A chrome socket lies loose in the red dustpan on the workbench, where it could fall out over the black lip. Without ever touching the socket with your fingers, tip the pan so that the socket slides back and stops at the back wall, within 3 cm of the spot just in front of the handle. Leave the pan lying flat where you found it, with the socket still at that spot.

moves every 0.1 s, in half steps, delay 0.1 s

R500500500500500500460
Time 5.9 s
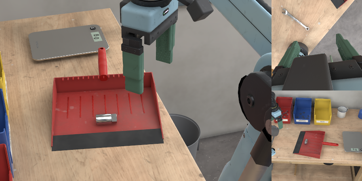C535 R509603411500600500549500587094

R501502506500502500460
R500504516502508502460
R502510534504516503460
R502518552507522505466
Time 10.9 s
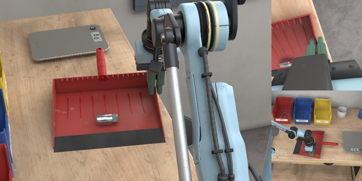C535 R514657477499599512600500510008

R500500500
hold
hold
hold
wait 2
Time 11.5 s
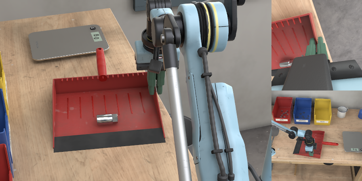C535 R514657477499599512600500510004

R500500500500500500519
hold
hold
hold
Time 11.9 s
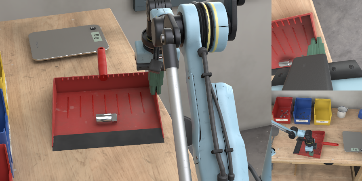C535 R514657477499599512599500510003

hold
hold
R500504502504500500500
R499510504510500501500
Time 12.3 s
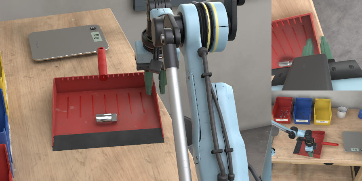C535 R514657477499599512600500510022

R499518506518498502500
R499524508525496503500
R499524508525496503500
R499518506521498503500
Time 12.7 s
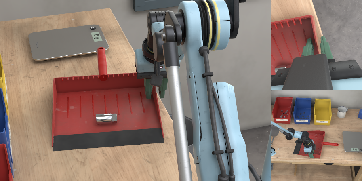C535 R514661479497597526599500512022

R499512504514498502500
R500506502
hold
hold
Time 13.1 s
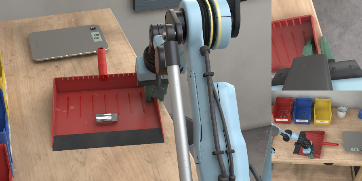C535 R514664480496594534599500513022

R500500500500500500478
hold
hold
hold
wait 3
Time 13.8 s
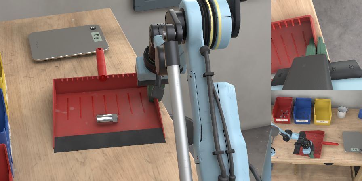C535 R514664480496594534599500513007

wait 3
R500496498496500499500
R500490498492500499500
R501484496486500498500
R501482494480500499500
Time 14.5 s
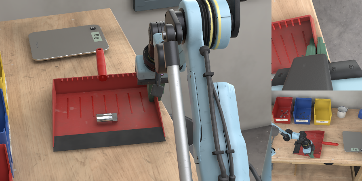C535 R514663479496595532599500512007

R499480494478500499500
R500478496480500499500
R500482496482500498500
R500490496486500500500
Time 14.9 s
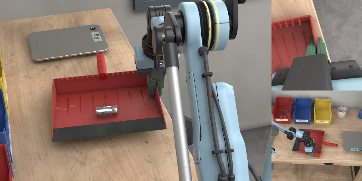C535 R514659478499598518599499513007

R500496498
hold
R500498500498500502500
hold
hold
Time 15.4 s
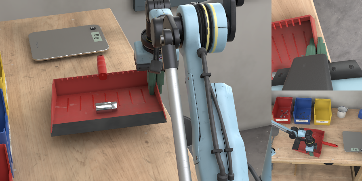C535 R514658478499599512599499513007

R500496498494500503500
R500494498491500505500
R500492496487500506500
R500490496484502504500
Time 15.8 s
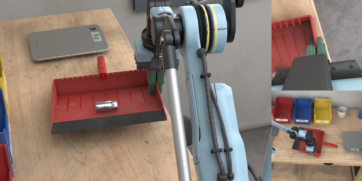C535 R514657478498600508599501513007

R500486496484502502500
R500482496486500502500
R500482496490500501500
R500484498492500501500
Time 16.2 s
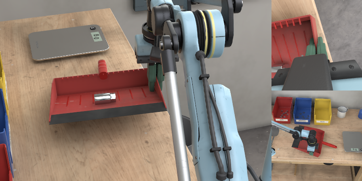C535 R514655477498600498599502512007

R500488498492500501500
R498490498
R498492498496500502500
R500492500
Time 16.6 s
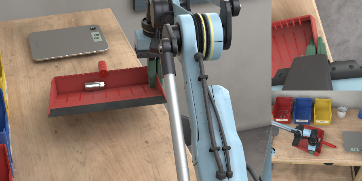C535 R514652476499600493599502512007

R500494500496500502500
hold
hold
hold
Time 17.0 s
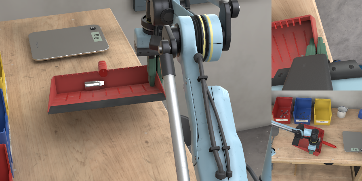C535 R514651476499600491599502512007

R498502498503504508500
R496510499509506511500
R494522503516504516500
R493530505521502522500
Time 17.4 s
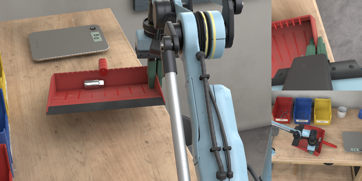C535 R514653476495600496599505509007

R491524505525502525500
R491516505526502527500
R489510505522502528500
R488508503518504528500
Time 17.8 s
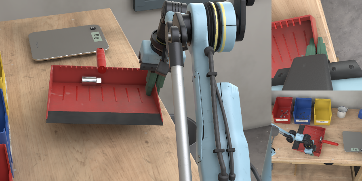C535 R512659478478597514597520510007

R488502501512504531500
R490498501506502533500
R492496501500500532500
R496498499497500527500
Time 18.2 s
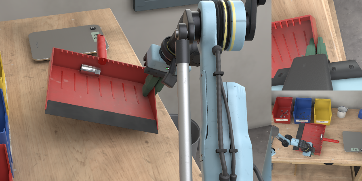C535 R510659478459588522591540510007

R500500500500500504500
R504500501502500482500
R504500500502500471500
R506500499504500469500
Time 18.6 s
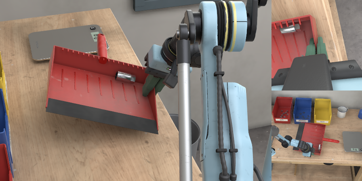C535 R510660478462590522592537510007

R508500501503500473500
R506498501501500480500
R502498500500500488500
hold
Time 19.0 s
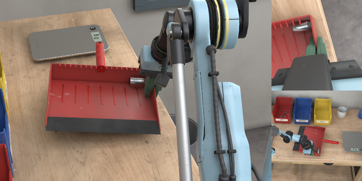C535 R511660478480595524598518511007

R500498500500500502500
hold
R502496500
R508488503500500498500
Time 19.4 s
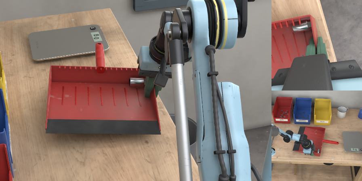C535 R511660478481595524598517511007

R515476506501500492500
R511462505502500484500
R500450502503500479500
R494444501503500475500
